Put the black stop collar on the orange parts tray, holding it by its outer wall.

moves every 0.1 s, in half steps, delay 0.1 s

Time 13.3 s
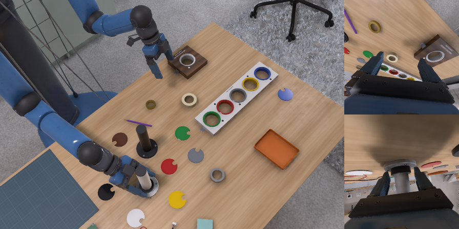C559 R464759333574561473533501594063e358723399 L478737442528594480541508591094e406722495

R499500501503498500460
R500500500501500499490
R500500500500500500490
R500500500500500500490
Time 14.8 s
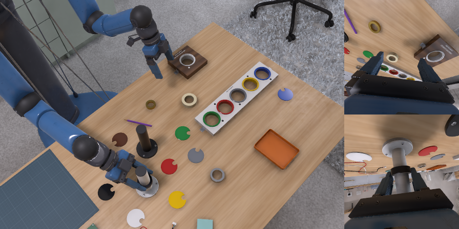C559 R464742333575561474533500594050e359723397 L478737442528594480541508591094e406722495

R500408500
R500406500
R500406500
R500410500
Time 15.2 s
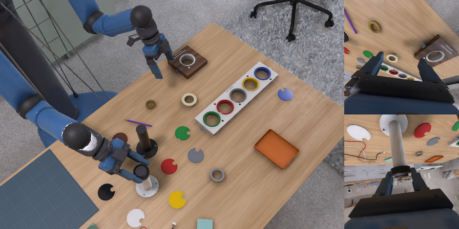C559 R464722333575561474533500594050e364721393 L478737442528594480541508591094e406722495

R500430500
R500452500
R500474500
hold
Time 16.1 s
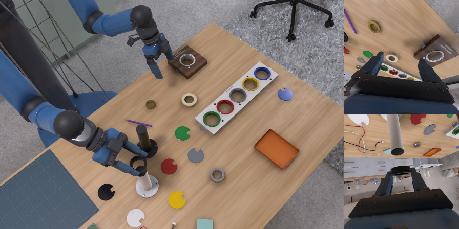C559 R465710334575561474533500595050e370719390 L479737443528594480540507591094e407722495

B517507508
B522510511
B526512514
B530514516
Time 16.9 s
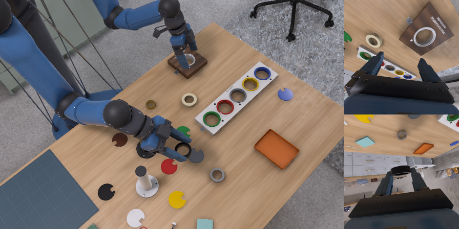C559 R503711346577561481524500597050e403719394 L507737456529594483532508594094e431722501

B534516518
B533515518
B530514516
B526512513
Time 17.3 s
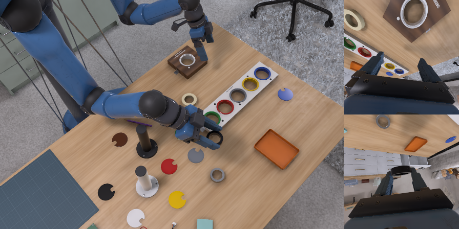C559 R526711355578561485519500598050e423719397 L524737465530594484527508596094e445722506

R497498499500500500500 B522510511
B517507509
B511505506
B505502503
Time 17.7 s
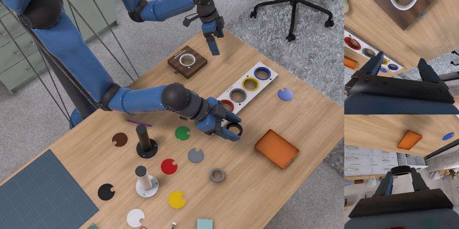C559 R538711360578562487517500599050e433719400 L533737470530594485524508597094e452722509

hold
hold
hold
hold
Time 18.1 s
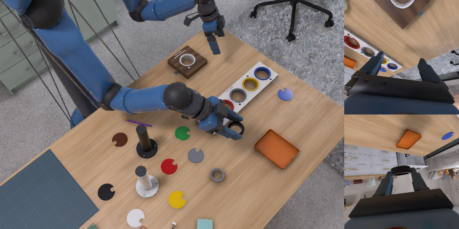C559 R537711360578561487516500599050e433719400 L532737470531594485524508597094e452722509

hold
R524502504
R549504506
R575514509
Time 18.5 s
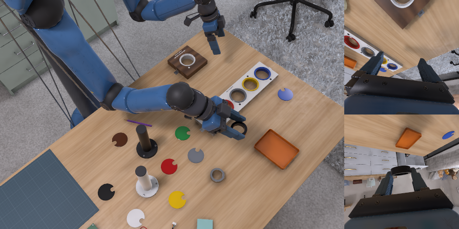C559 R543711361578562487516500599050e437718399 L533737471531594485524508597094e452722509

R590528511500498500500
R596542512
R591552512499498498500
R581562512499498498500
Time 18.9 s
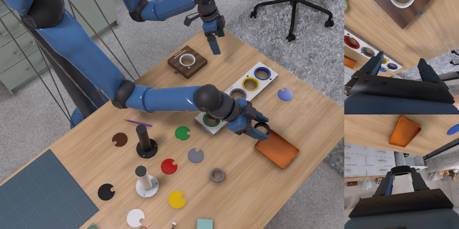C559 R564720363578562488515500599050e448712398 L533737470531594485524508597094e452722509

R573570510500498500500
R563580509500498500500
R553586508
R538586504500498500500
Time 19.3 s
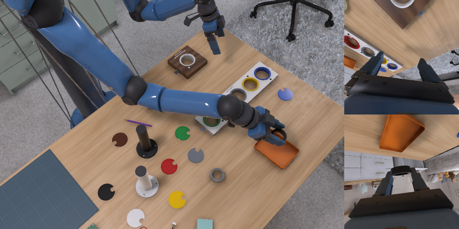C559 R578738365578562489514500599050e457707398 L533737470531594485524508597094e452722509

R524578504
R511560502
R503540501
R498520501
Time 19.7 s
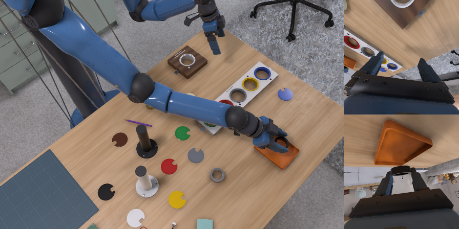C559 R582752366578562490513500599050e461703397 L533737470531594485524508597094e452722509

hold
hold
hold
R496514501
R494528502
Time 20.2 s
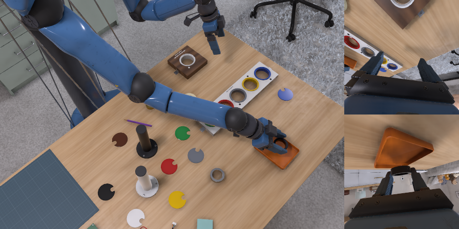C559 R582753366578562490513500599050e461703397 L533737470531594485524508597094e452722509

R496530501
R497524499
R497516499
R498510501
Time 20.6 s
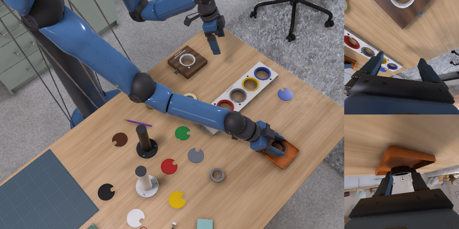C559 R581759366578562490513500599050e462703397 L533737470531594485524508597094e452722509

hold
hold
R500502500500500500510
hold
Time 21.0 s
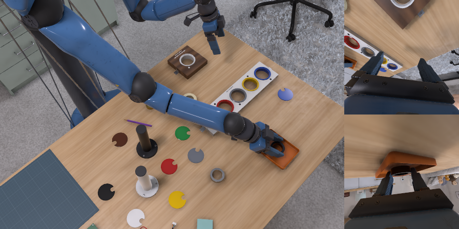C559 R581760366578562490513500599050e462702396 L533737471531594485524508597094e452722509

hold
hold
R500496500
R497482499
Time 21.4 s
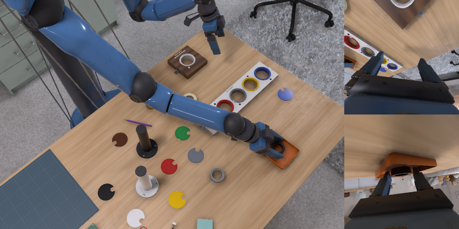C559 R581760366578562490513500599060e462702396 L533737470531594485524508597094e452722509

R494466502
R485446503
R476430504500500500535
R463426505
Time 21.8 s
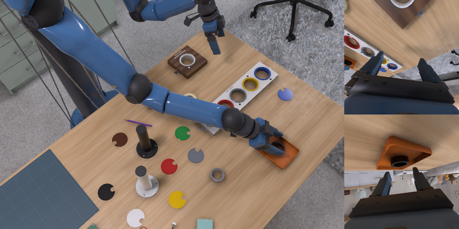C559 R578749366578562490513500599060e456707398 L533737470531594485524508597094e452722509

R452430507
R454446506
R462464503
R478482503
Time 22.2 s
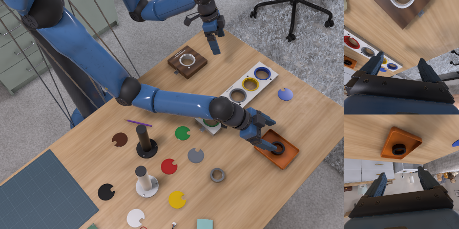C559 R568737368578562490513500599094e448713400 L532737471531594485524508597094e452722509

hold
hold
hold
hold
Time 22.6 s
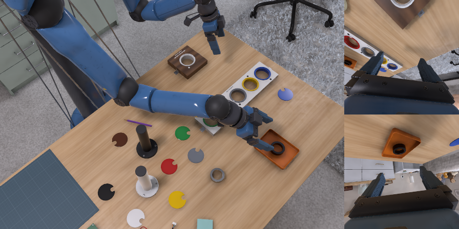C559 R567737368578562490513500599094e447713400 L533737470531594485524508597094e452722509

hold
hold
hold
hold
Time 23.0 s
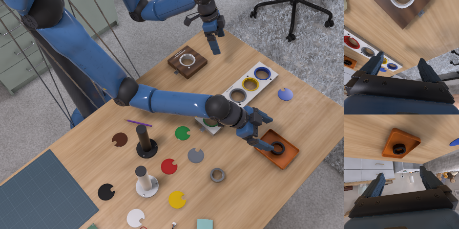C559 R567736368578562490513500599094e447713400 L533737470531594485524508597094e452722509

hold
hold
hold
hold
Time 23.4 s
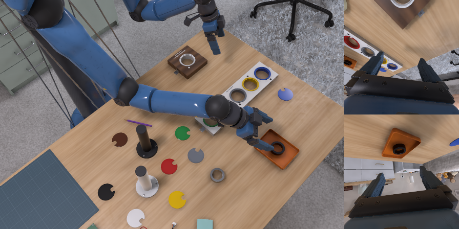C559 R567737368578562490513500599094e447713400 L533737470531594485524508597094e452722509

done
